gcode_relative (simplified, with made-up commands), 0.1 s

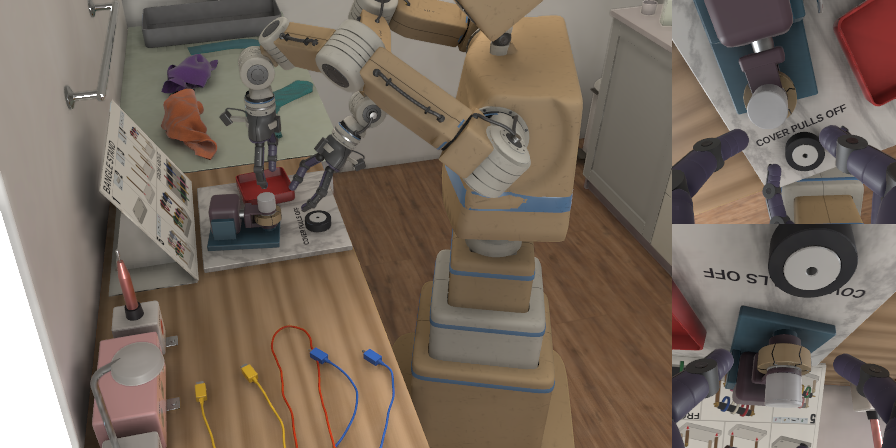R 425 82 892, 58 34 -74, -50 86 0, 71, tips 0 -44 146, 0 43 146. L 484 107 956, 0 0 -100, 0 -100 0, 50, tips 0 33 146, 0 -33 147. Base. Camera 89 1297 1711, 17 -80 -58, -98 -18 -4

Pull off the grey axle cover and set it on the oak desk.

T1 G91 G1 X0.3 Y0.1 Z-0.2 A0.0 B0.0 C0.0 S71.1
T2 G91 G1 X0.4 Y0.1 Z-0.2 A0.0 B0.0 C0.0 S49.8
M100 (base) 5.0 3.9 0.0
